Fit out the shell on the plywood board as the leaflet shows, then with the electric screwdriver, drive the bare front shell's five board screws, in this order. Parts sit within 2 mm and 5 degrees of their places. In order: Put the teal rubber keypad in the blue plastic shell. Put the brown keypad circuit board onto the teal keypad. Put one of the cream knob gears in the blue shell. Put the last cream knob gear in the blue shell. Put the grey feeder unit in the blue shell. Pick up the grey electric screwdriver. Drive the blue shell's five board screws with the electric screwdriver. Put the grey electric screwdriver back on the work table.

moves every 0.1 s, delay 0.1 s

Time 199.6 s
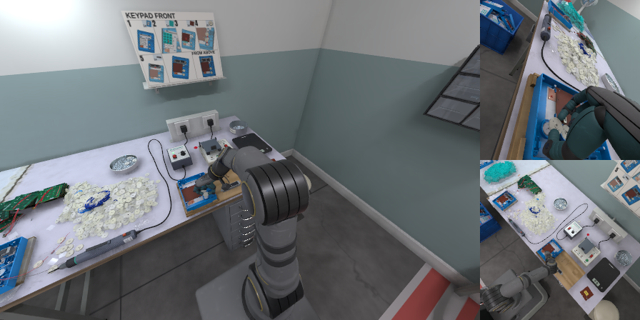C540 R462636354500600499400500501009t515523591i515553592m505537555e511551292 E471541

R500503500
R500506500
R500507500
R500507501
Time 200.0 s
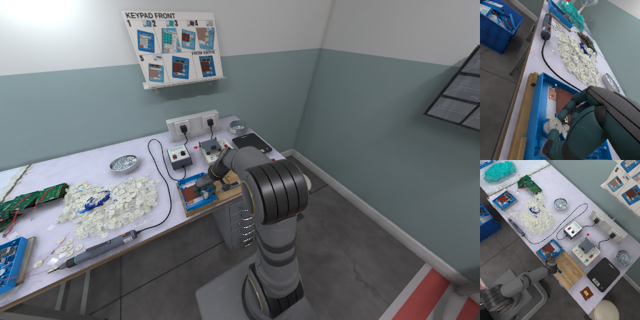C540 R462637354500600499400500501009t515523591i515553592m505537555e511551293 E471541

R500506501
R500505500
R500499500
hold
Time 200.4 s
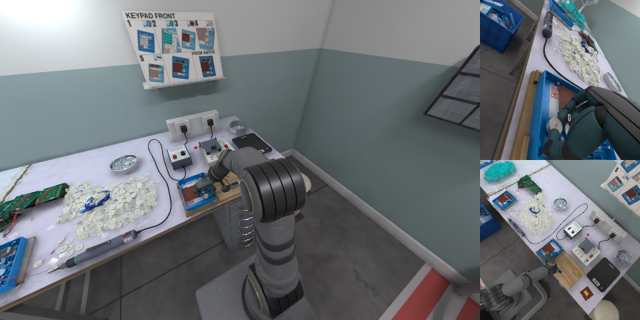C540 R462639354501600500400501501009t515523591i515553592m505537555e511552294 E471541

R501498501
hold
hold
hold
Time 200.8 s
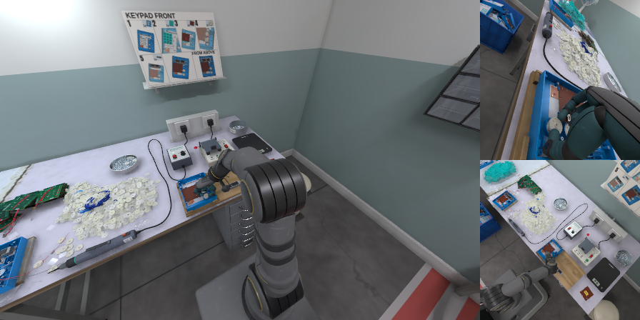C540 R462638354500600499400500501009t515523591i515553592m505537555e511552293 E471541

Rt500502499i500497498
Rt500501500i500499500
Rt500499500i500501500
Rt500498500i500502500
Rt500497501i500503500
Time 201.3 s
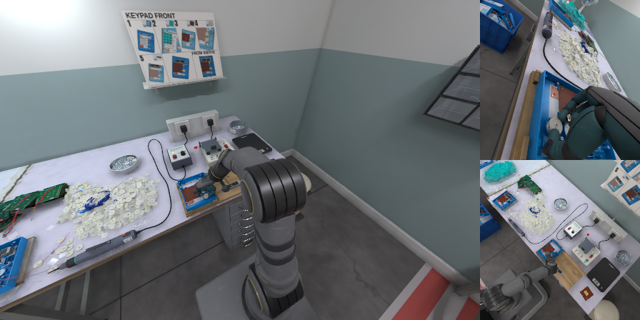C540 R462638354500600499400500501009t515523591i515554593m505537555e511552293 E471541

Rt500496501i500504500
Rt499494500i500504500
Rt499493500
hold
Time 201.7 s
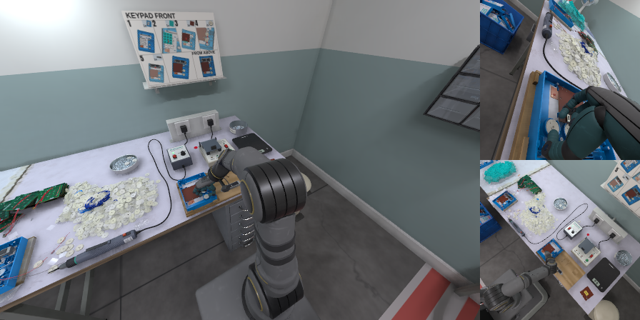C540 R462638354500600499400500501013t515521591i515558592m505537555e511552293 E471541

Rt499494500
Rt499496500
hold
Rt499498500
Rt499499500
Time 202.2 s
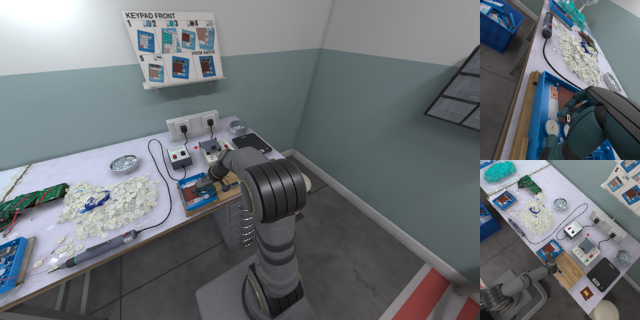C540 R462638354501600500400501501020t514516590i515559592m505537555e511552293 E471541

hold
Rt499500500
R501497501
R501490501t499500500
R500483501t499501500
R500479500t500503500i499501499m500500503
R500482500m500500505
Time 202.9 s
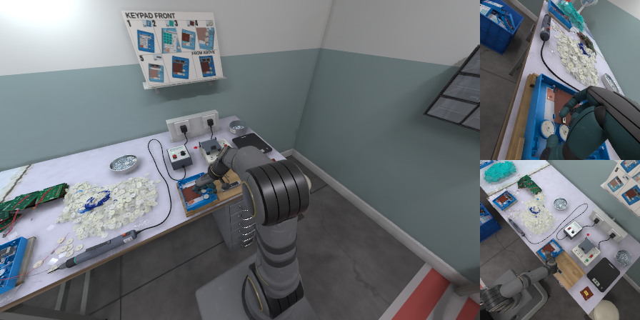C540 R462634354500600500400500501019t513517590i515559592m505537555e512551292 E471541

Rm500500505
Rm500500504
Ri500499500
Rm500500502
hold
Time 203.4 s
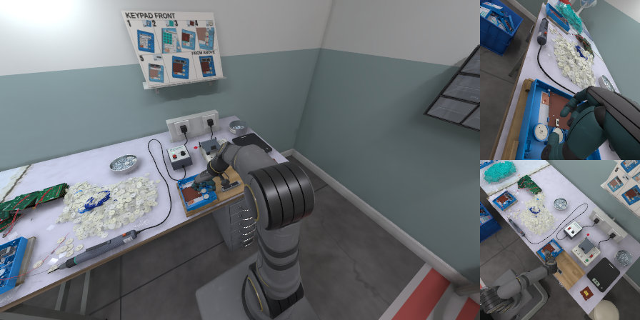C540 R462631354500600499400500501016t513519590i514559592m505537562e512551290 E471541

Rt501500501i500501501
Rt501497506i499506507
Rt500486513i498517513
Rt501477513i499522512
Rt501475507i500523504
Rt499483501
